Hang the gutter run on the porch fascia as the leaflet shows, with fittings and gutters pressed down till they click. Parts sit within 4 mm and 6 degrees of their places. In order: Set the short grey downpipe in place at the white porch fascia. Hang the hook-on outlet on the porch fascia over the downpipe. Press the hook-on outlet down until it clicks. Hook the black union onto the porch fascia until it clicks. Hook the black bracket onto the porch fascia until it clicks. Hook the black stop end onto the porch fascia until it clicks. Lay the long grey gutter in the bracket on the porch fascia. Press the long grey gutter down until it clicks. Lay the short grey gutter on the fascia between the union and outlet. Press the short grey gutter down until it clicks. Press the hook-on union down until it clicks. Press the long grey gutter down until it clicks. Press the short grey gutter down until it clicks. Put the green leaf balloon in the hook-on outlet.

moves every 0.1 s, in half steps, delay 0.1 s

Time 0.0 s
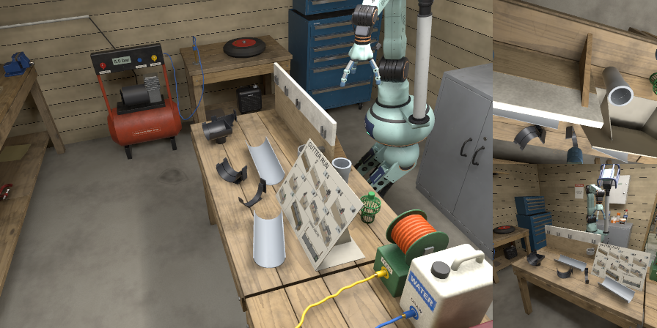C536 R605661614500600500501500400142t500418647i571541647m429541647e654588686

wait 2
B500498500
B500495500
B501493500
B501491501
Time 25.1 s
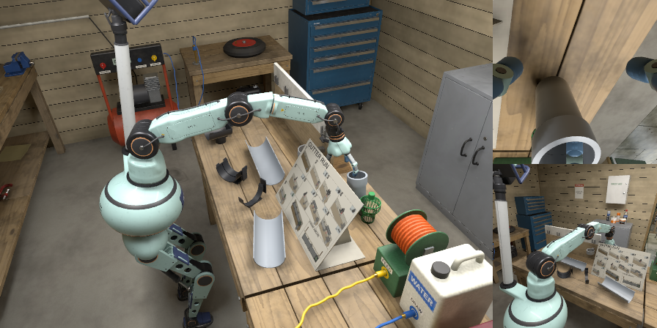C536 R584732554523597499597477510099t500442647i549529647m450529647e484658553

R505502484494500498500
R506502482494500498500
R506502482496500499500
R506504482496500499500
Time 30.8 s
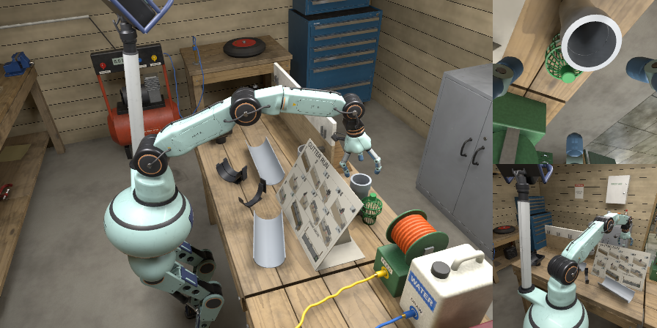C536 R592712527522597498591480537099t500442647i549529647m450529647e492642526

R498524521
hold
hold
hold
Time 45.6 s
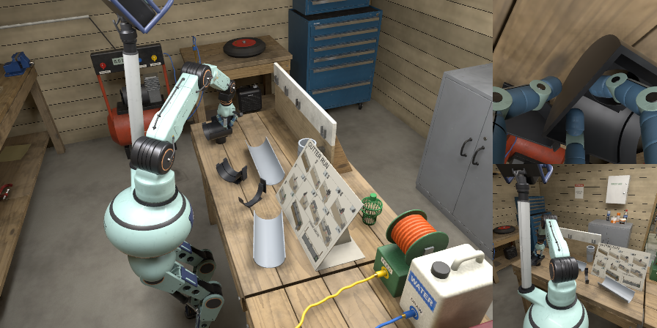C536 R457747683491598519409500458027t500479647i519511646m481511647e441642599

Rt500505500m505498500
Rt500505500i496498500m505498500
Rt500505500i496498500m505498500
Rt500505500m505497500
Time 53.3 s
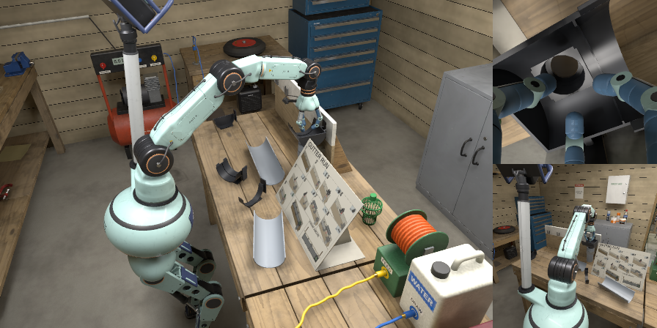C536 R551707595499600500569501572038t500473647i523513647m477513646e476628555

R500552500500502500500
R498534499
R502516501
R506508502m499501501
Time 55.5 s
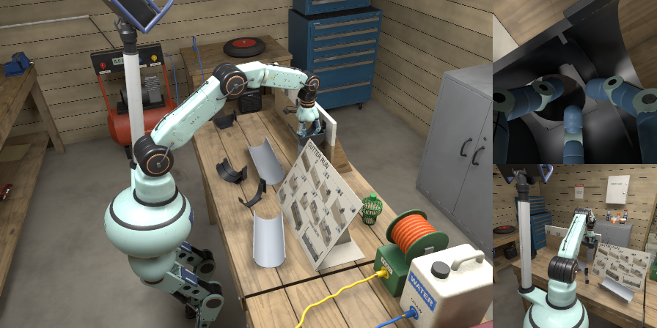C536 R551715595500600500570500572022t500481647i517510647m484509647e477630556

R500454500t500499500i500500501m499501500
R500436500t500493503m492505504
R500426500i509506505
R500428500
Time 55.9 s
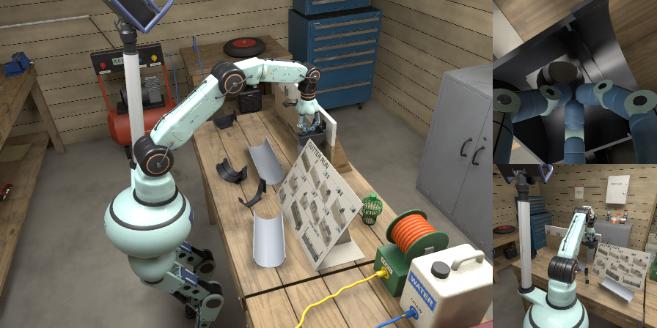C536 R551704595499600500570500572015t500483646i513508646m487507645e475627555

R500440500
R500452500
R500474500
hold
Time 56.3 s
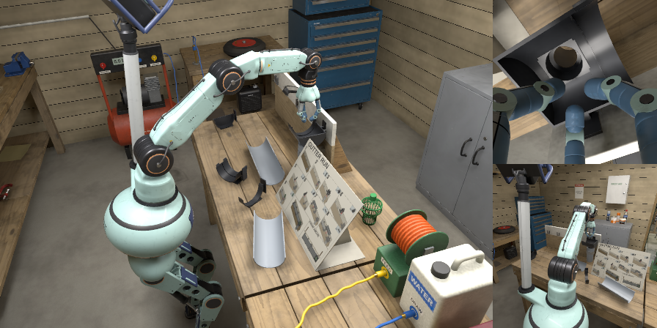C536 R551692595499600500570500572021t500481647i516509646m484509646e475626555

hold
hold
R469498503499514497500t500494500i505503500m494503500
R435500507498528496500t500492500i507504500m493504500
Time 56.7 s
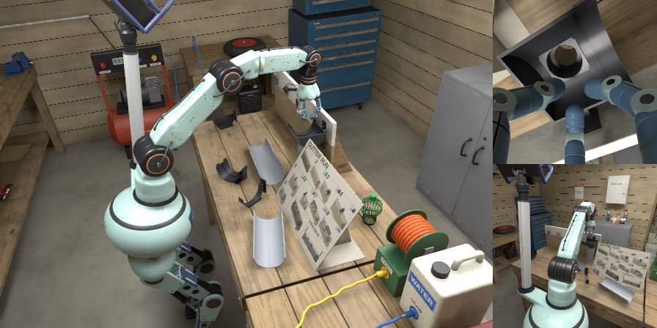C536 R549692596500600500572500569023t500480647i517510646m483510646e473623554

R408506508496536495500
R400520510496540492500t500497500
R396534512496544492500
R397542511497542493500
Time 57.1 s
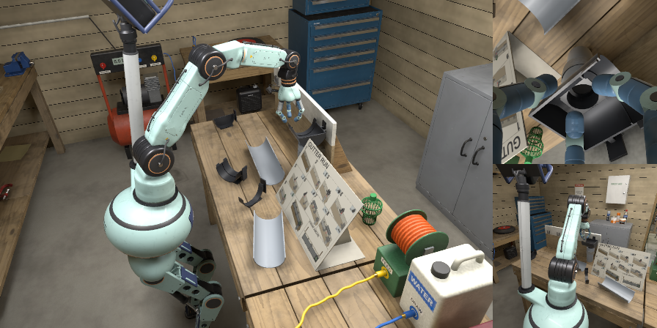C536 R528695598505600496589497545036t500474647i523513646m478513646e457608552

R400550510499542494500
R404552511500540493500
R404554511498540492500
R403554512500540493500
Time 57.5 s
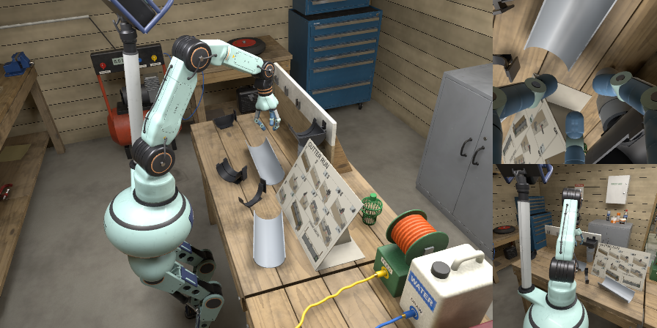C536 R507707600510599493598491516036t500474647i523513646m477513646e447602551

R404554511500540493500
R405554509500540493500
R406556512501540491500
R403556512502540489500
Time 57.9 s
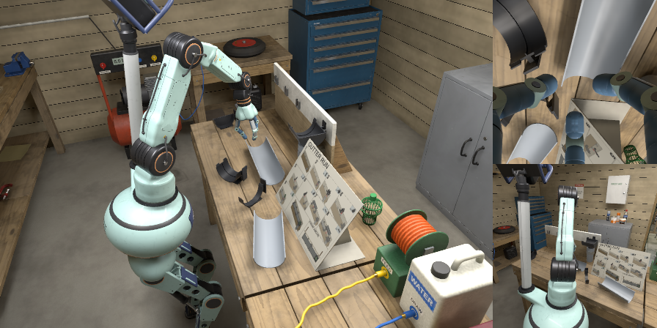C536 R486718602514598490598485487036t500474647i523513646m477513646e441600553

R404554511504540491500
R404554511504540491500
R404556511504540491500
R407554510504538491500
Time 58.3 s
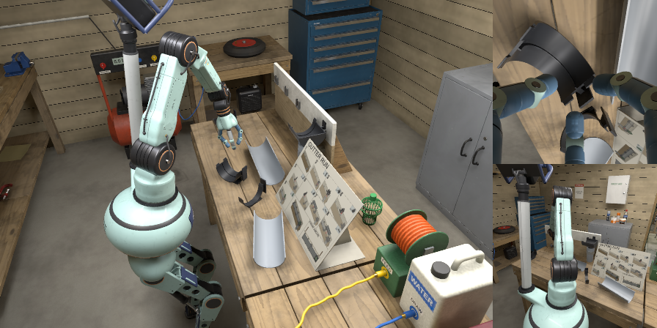C536 R465730604519597487588477459036t500474647i523513646m477513646e436602561

R421544510503532492500
R442532507503524495500
R467518502502514497500
hold
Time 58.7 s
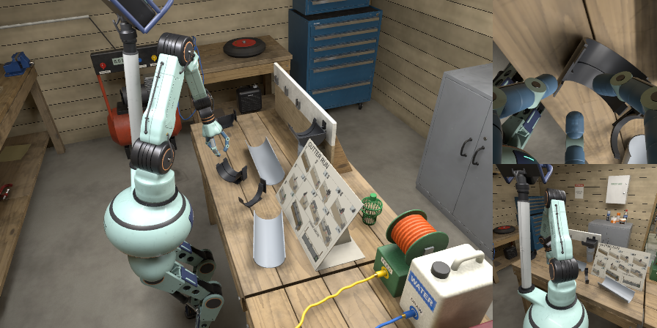C536 R452738606522596485578474443036t500474647i523513646m477513646e433604568

hold
hold
R509522494
R516546487
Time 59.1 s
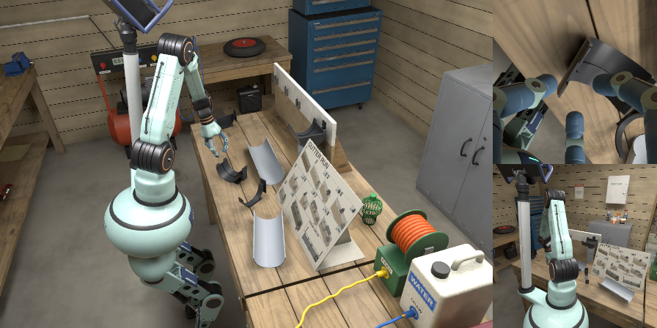C536 R453739605521597485578474443036t500474647i523513646m477513646e433605569

R516558487
R512558489
R508550491
R505540496
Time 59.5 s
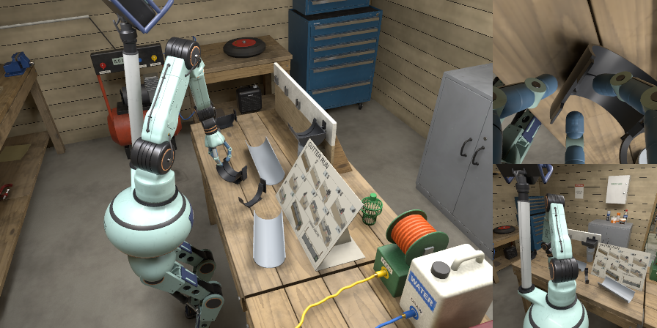C536 R456752602521597485578474443036t500474647i523513646m477513646e438612576

R501522498
hold
R500500500
hold
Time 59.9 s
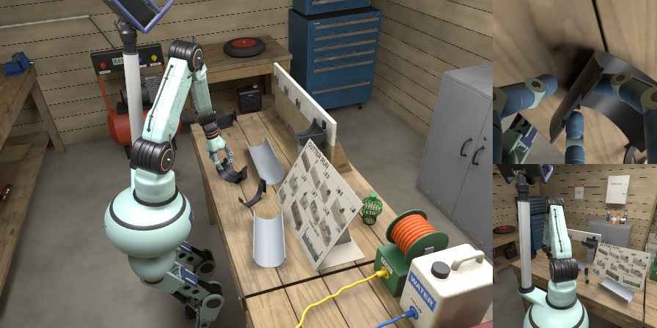C536 R456754602521597485578474443036t500474647i523513646m477513646e439614578

Rt500505500i496498500m504498500
hold
Rt500505500i496498500m504498500
Rt500505500i496497500m504498500
Rt500505500i496497500m504498500
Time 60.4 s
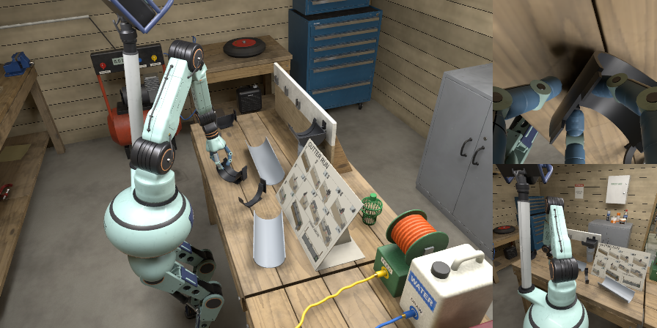C536 R456754602521597485578474443027t500479647i519511646m481511646e439614578

Rt500505500i496497500m504498500
Rt500505500i496498500m504497500
Rt500505500i496498500m504497500
Rt500505500i496498500m504497500
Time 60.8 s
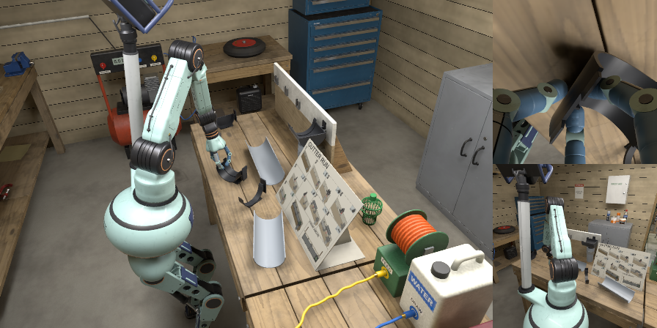C536 R456754602521597485578474443016t500485647i515508647m486508647e439614578

Rt500505500i496498500m504498500
Rt500506500i496498500m505498500
Rt500500499i495497500m505497500
Ri495497499m505496499
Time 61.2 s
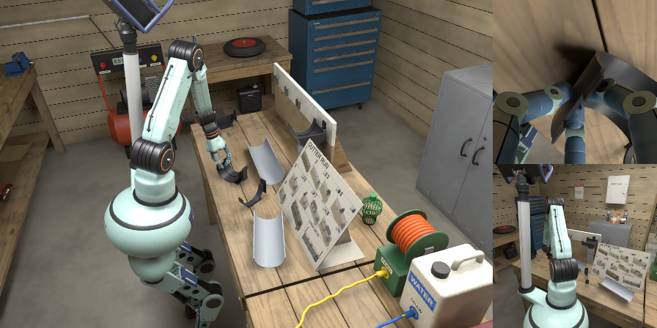C536 R456754602521597485578474443008t500490648i511507647m489507647e439614578

Rt500499499i494496499m506496499
Ri494496499m506496499
Rt500508496i491494494m509494494
Rt500522487i475485479m525485479
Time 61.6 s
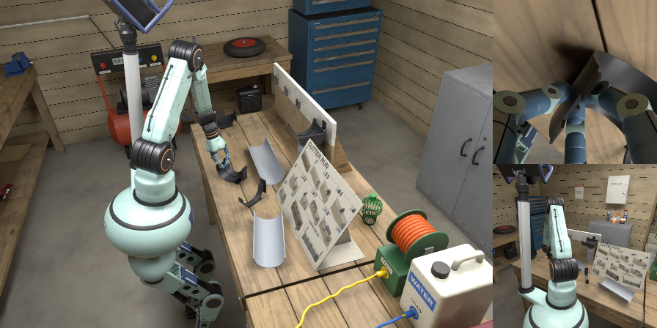C536 R456754602521597485578474443004t500487647i508505648m493504648e439614578

Rt500533475i463479460m536479460
R500496500t500535472i461478456m538477456
R500480500t500531478i466480465m533479465
R498462499t500525484i471482473m528481473
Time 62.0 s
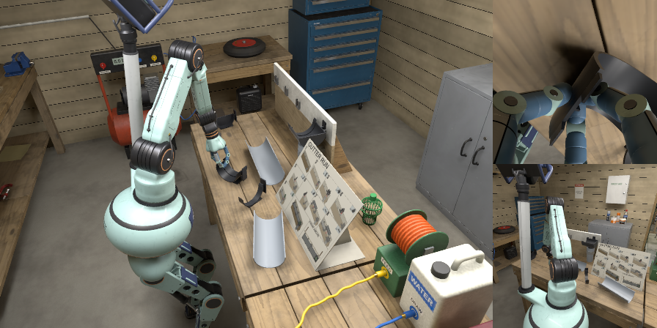C536 R456754602521596485578474443000t500490645i506504646m495504646e438613577

R494440498
R488424497499500502500
R477420494t500526483i469481470m530480470
R469426492t500529479i466479464m533478464
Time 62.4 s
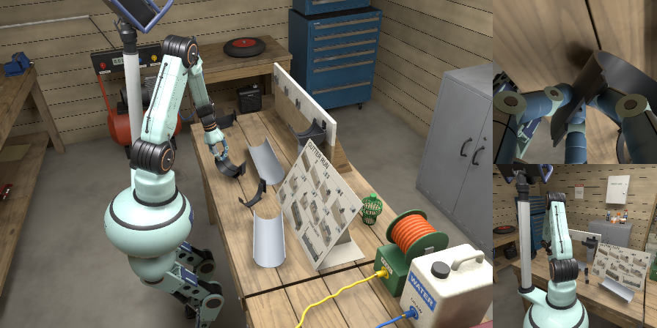C536 R454740602521597485578474443000t500490645i506504646m495504646e433603566

R474440492t500532476i463477458m536477459
R480458494t500533475i462477456m537476456
R489478498
hold
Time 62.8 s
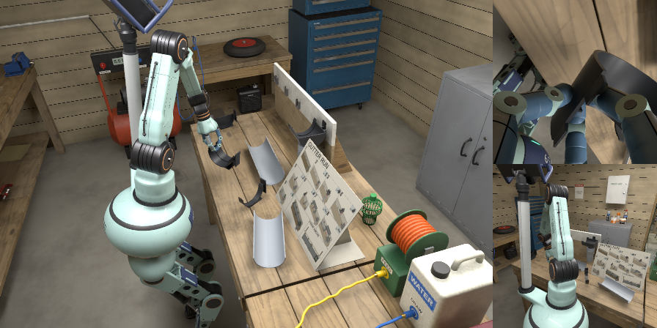C536 R449728600521597485578474443000t500491645i506504646m495504646e429598558

hold
hold
hold
B500502500
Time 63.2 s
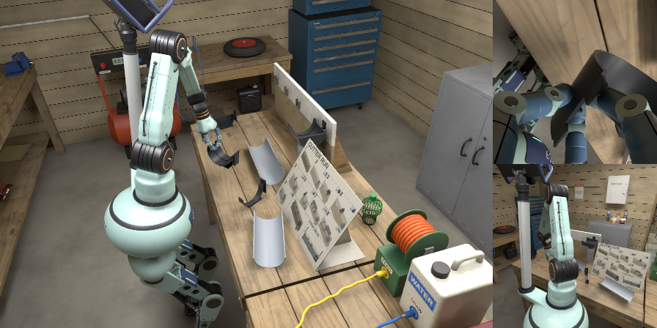C536 R449728600520597485578474443000t500491645i506504646m495504646e429598558

B500505500
B500508500
B500512500
B500515500
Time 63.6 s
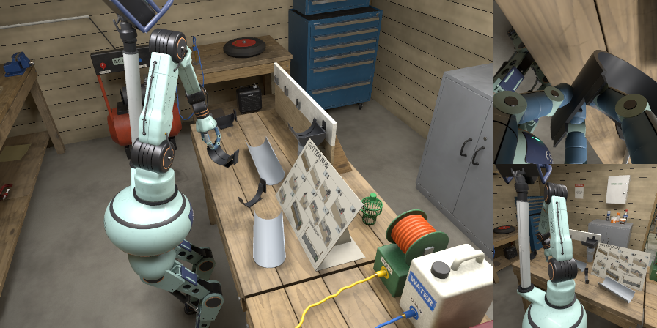C536 R448728603520597485578474443000t500491645i506504646m495504646e428598561

B500518501
B501521501
B501524501
B501526500
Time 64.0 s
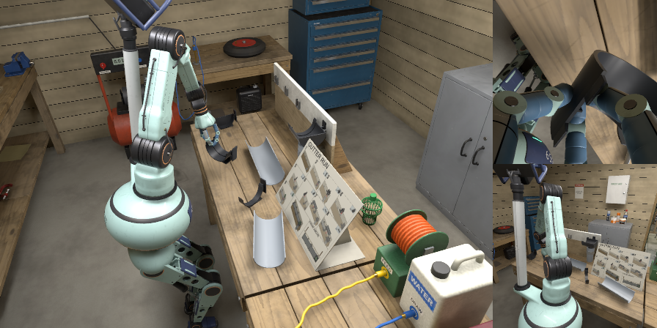C536 R445728612520597485578474443000t500491645i506504646m495504646e426598570

B500529500
B500531501
B500533501
B501534501
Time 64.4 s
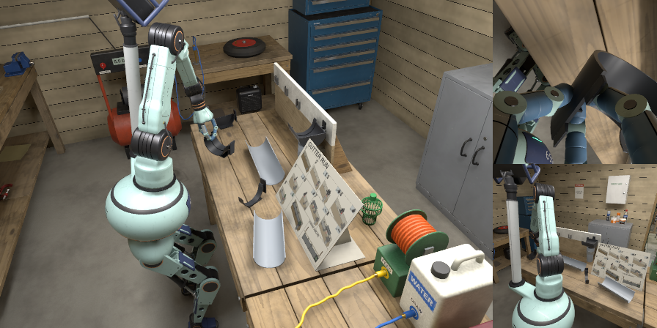C536 R442728625521597485578474444000t500491645i506504646m495504646e423598583

B501536501
B501537501
Ri462476455m536475456 B501538500
B501539500
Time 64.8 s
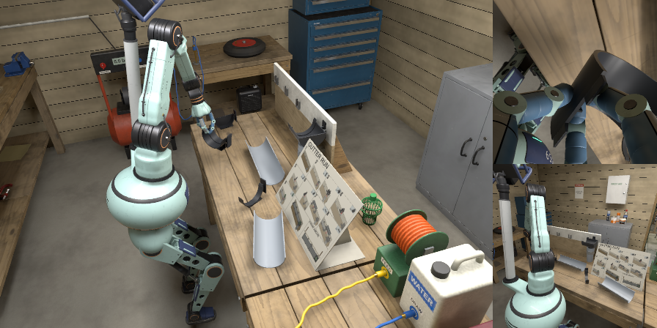C536 R438728641521597485579474444000t500491645i506504646m495504646e419598599

B501539501
B500539501
B500538501
B501538501
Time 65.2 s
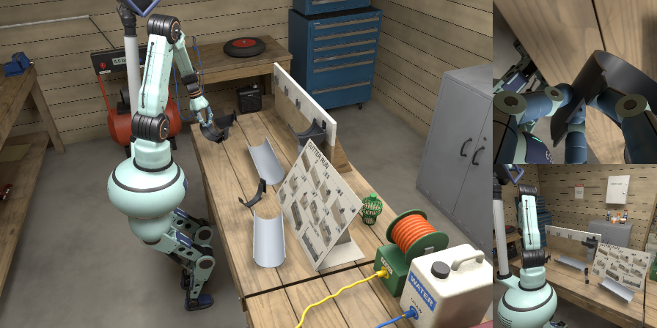C536 R433728657521597485579474444000t500490645i506504646m495504646e414598615

B501537501
B501536501
B501535501
B500533500
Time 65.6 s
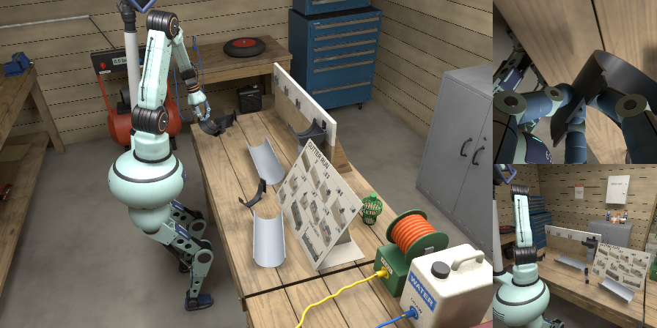C536 R429728673521597485579474444000t500490645i506504646m495504646e410598631

B500531500
B501528501
B501526501
B500524500
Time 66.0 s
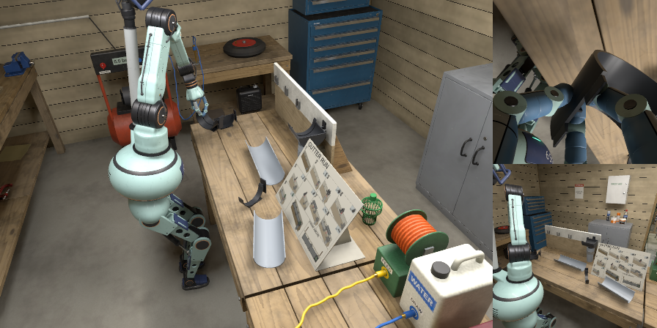C536 R426728685521597485579474444000t500490645i506504646m495504646e407598643

B500521500
B500518501
B500514501
B500511500
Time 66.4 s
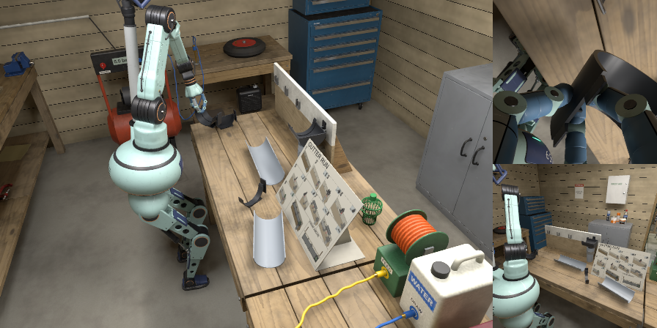C536 R423728693521597485579474444000t500490645i506504646m495504646e405598651

Rt501532476m536474456 B501508500
B501505500
hold
hold
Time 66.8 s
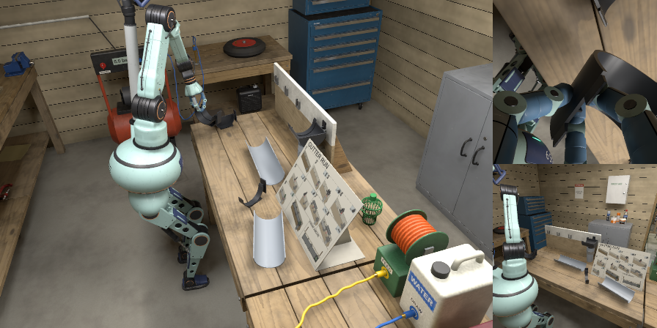C536 R423728696521597485579474444000t500490645i506504646m495504646e404598653

hold
hold
hold
R526490487500492500500
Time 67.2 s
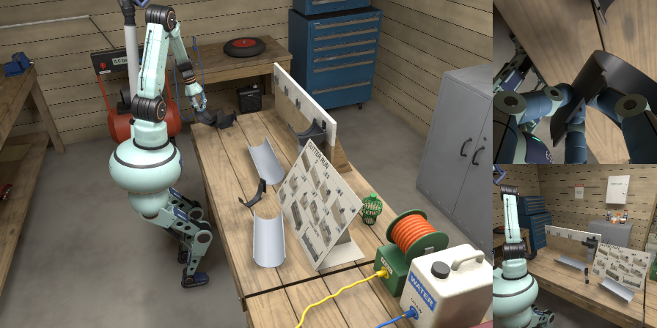C536 R423728695521597485579474444000t500490645i506504646m495504646e404598653

R553480469501486498500
R574472456501480498500
R586468450499476497500
R591468449501474496500
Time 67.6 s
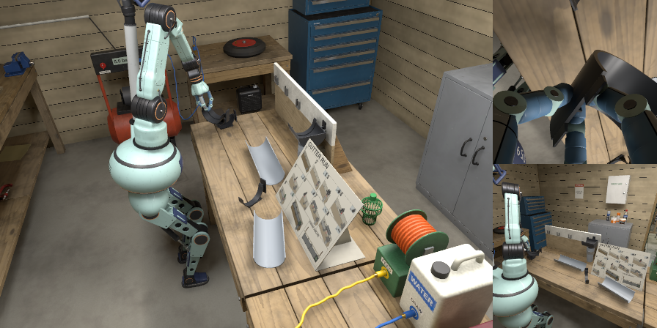C536 R438723687523597489586475456000t500490645i506504646m495504646e406595642

R592468447501474496500
R592466447501474496500
R591466449499474494500
R591466449499474494500
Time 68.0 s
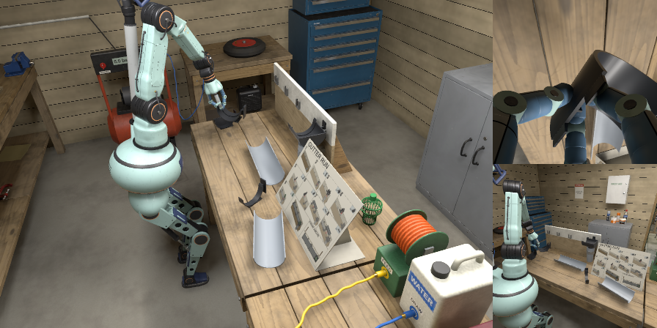C536 R458716676527596495592473473000t500490645i506504646m495504646e406592632

R593466450499474494500
R593466450499474494500
R594466448499474494500
R592466447497474493500
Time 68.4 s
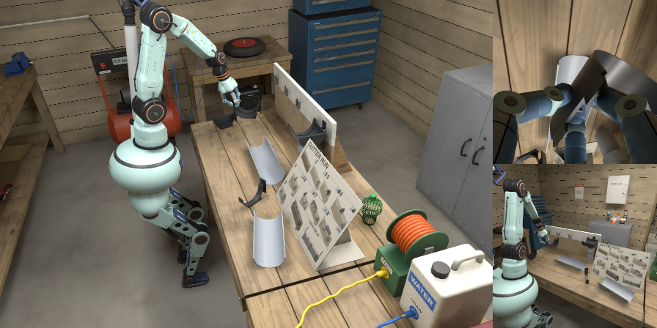C536 R478709665529596501595471491000t500490645i506504646m495504646e406591627

R591466449498476492500
R591466449498476492500
R592466447498474492500
R591468449497474491500
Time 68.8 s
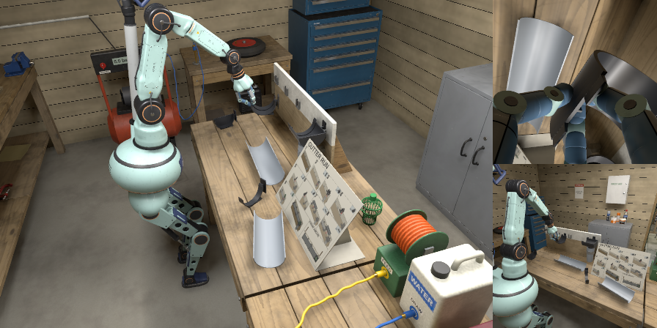C536 R498702654533594506594466509000t500490645i506504646m495504646e411592625

R588468449497476491500
R573474458497480493500
R555480470497484493500
R530488484498490496500
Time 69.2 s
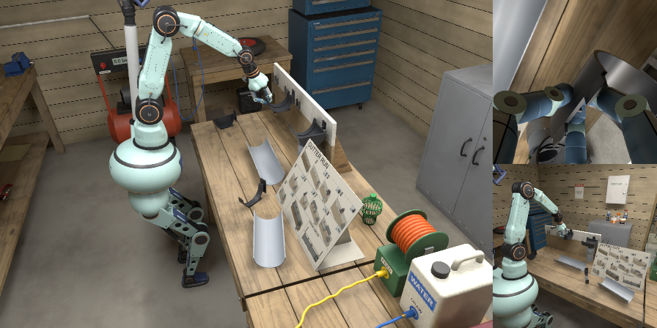C536 R514696645536593510589462524000t500490645i506504646m495504646e417594624

Rt501532476m535474456
hold
hold
R508502527
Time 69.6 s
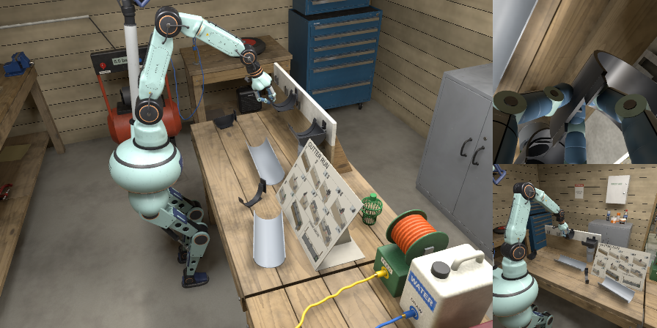C536 R515696644537592510589462525000t500490645i506504646m495504646e418595624

R517506556
R517510563
R514512553
R508514530501498498500
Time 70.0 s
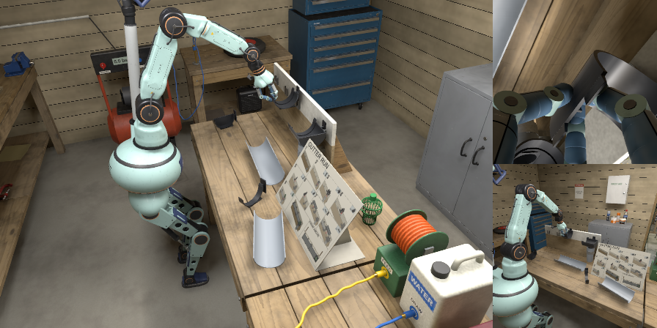C536 R519698656536593510589462525000t500490645i506504646m495504646e423597628

R503522509
R500530500
R500536500
R500536500
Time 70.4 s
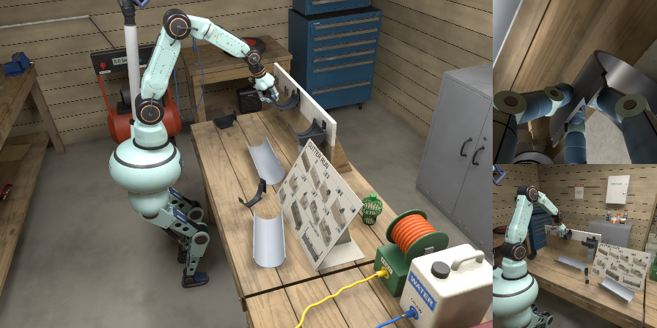C536 R519704657537592511589462526000t500490645i506504646m495504646e426599629

R500532500
R500526500
R500518500
R500514500
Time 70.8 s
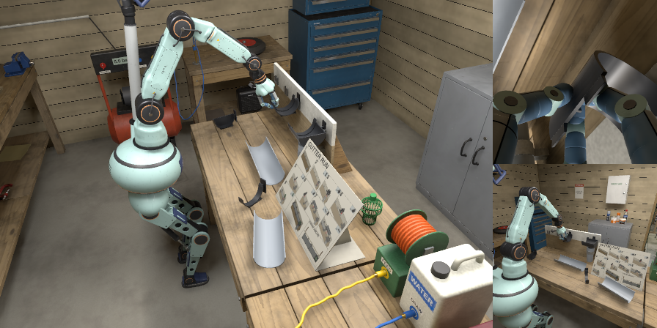C536 R519709657537592511588461526000t500490645i506504646m495504646e428601630

R500520500
R500524500
R500530500t500533474i462477456m538477456
R502534501
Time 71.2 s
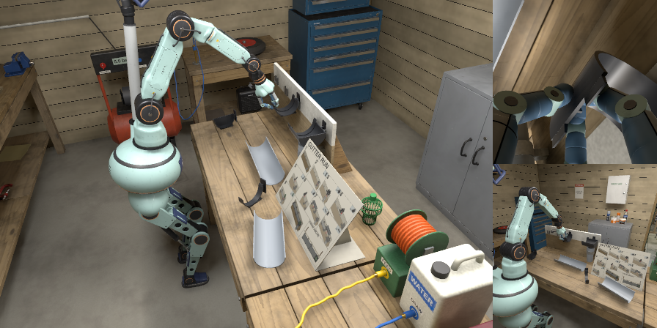C536 R519710657538592511588460526000t500491645i506505646m495505646e429601630

R502536501
hold
Rt500530477
hold
hold
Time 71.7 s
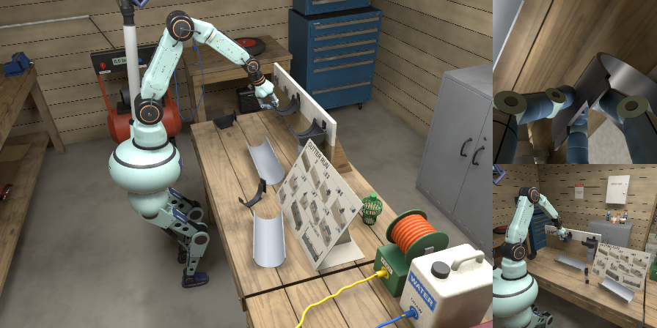C536 R519710657539591511588459526000t500493643i505507646m495506646e429601630

R503514502t500517490i477485482m523485482
R503498502t500501500i499500500m501500500
R503494502t500498500i501501500m499501500
R502494501t500497500i503502500m497502500
R500492500t500490499i511506499m488507499
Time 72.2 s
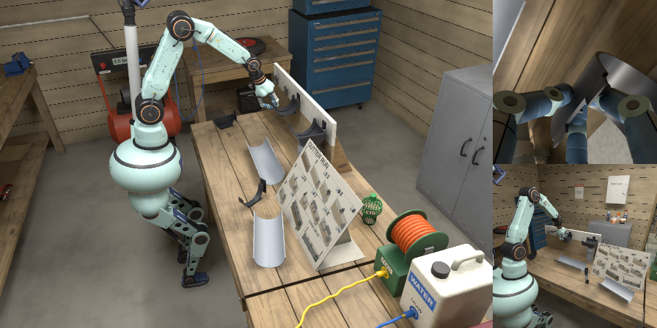C536 R519709657537592511588461526004t500489645i507507647m493507647e428601629

R498484499t500481501i517508499m482509499
R490466493i514506500m486506500
R481452482499500502500t500494502i508502501m492502501
R474456450499496502500
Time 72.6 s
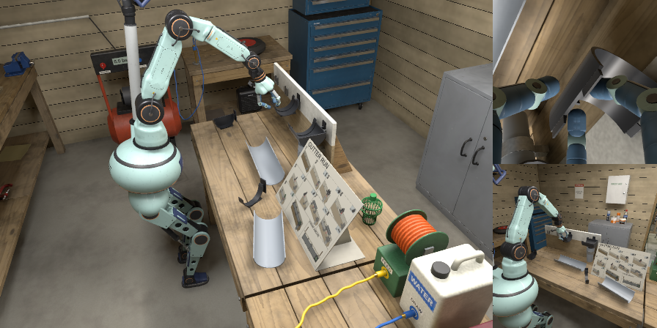C536 R518704656537592511589462526037t500472646i522514646m478514646e423598628

R470472421498490503500
R466490404498488503500t500501500
R467506400498488503500
R467520400498490503500
